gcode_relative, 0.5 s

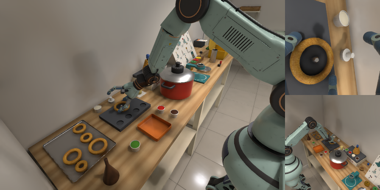R 654 66 66, 64 40 -65, 73 -59 35, 116, tips 0 -66 147, 57 33 147, -57 33 147. Base. Camera 114 500 545, 53 -64 -55, -79 -61 -5

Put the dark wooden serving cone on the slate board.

G91 G1 X-46.1 Y54.9 Z32.2 A1.8 B3.8 C11.3 S91.6
M100 (thumb) 0.0 14.2 -1.0
M100 (index) -9.4 -5.1 -0.9
M100 (middle) 11.1 -7.3 -0.5
